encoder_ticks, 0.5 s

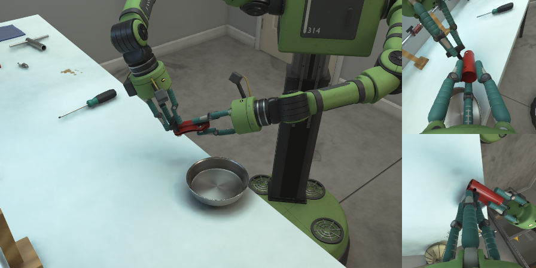R joints -46 123 27 75 -39 74 -64, 490 -397 136, 2 36 -93, -86 48 17, 24. L joints 74 -11 -88 54 134 -32 114, 472 -327 122, -8 -94 -34, -100 8 0, 27. Torso joints 752. Camera 1285 -219 712, -79 -10 -60, -13 99 0
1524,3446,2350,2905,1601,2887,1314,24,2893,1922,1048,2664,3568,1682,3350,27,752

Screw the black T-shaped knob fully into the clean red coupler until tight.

1588,3531,2169,2920,1753,2827,2071,0,2892,1925,1049,2669,3569,1683,3348,0,752
